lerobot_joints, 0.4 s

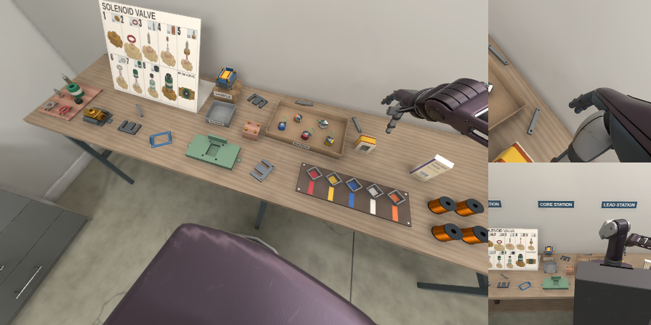R joints 95 35 -107 82 60 -41 45, 655 -117 834, 18 -4 -98, 93 34 16, 81, tips 13 -11 103, 20 89 104, 5 90 105, -9 34 56, -18 32 50. Torso joints 529. Base. Camera 108 33 1233, 42 26 -87, 53 -85 0
{"j1.pos": 94.8, "j2.pos": 35.0, "j3.pos": -107.1, "j4.pos": 82.2, "j5.pos": 59.6, "j6.pos": -40.7, "j7.pos": 44.5, "grip.pos": 100, "thumb_x.pos": 12.7, "thumb_y.pos": -10.6, "thumb_z.pos": 103.2, "index_x.pos": 19.8, "index_y.pos": 88.9, "index_z.pos": 104.3, "middle_x.pos": 5.2, "middle_y.pos": 89.6, "middle_z.pos": 105.3, "ring_x.pos": -8.6, "ring_y.pos": 33.8, "ring_z.pos": 55.9, "little_x.pos": -18.1, "little_y.pos": 32.4, "little_z.pos": 50.5, "t1.pos": 529.2, "forward.pos": 0.0, "left.pos": 0.0, "turn_left.pos": 0.0}

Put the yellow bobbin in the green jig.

{"j1.pos": 92.5, "j2.pos": 34.2, "j3.pos": -106.6, "j4.pos": 81.1, "j5.pos": 66.7, "j6.pos": -46.9, "j7.pos": 48.5, "grip.pos": 100, "thumb_x.pos": 12.5, "thumb_y.pos": -10.3, "thumb_z.pos": 103.3, "index_x.pos": 19.9, "index_y.pos": 89.0, "index_z.pos": 104.3, "middle_x.pos": 4.8, "middle_y.pos": 89.6, "middle_z.pos": 105.3, "ring_x.pos": -8.6, "ring_y.pos": 33.9, "ring_z.pos": 55.8, "little_x.pos": -17.9, "little_y.pos": 32.3, "little_z.pos": 50.4, "t1.pos": 529.2, "forward.pos": 0.0, "left.pos": 0.0, "turn_left.pos": 0.0}
